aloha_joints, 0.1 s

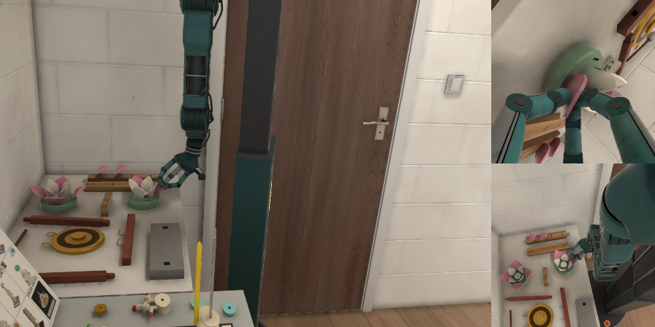R joints 81 -9 83 10 -81 -121, 222 -137 64, 62 48 -62, 50 37 78, 0, tips 0 -12 151, 5 3 151, -5 3 151. Torso joints 835. Base. Camera -198 1366 699, 8 -94 -33, -99 -11 7
[1.419, -0.155, 1.457, 0.174, -1.411, -2.106, 0.00, 0.000, -0.012, 0.151, 0.005, 0.003, 0.151, -0.005, 0.003, 0.151, 0.835, 0.000, 0.000, 0.000]

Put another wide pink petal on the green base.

[1.415, -0.155, 1.452, 0.171, -1.403, -2.102, 0.29, 0.000, 0.018, 0.129, -0.030, -0.017, 0.114, 0.032, -0.018, 0.113, 0.835, 0.000, 0.000, 0.000]
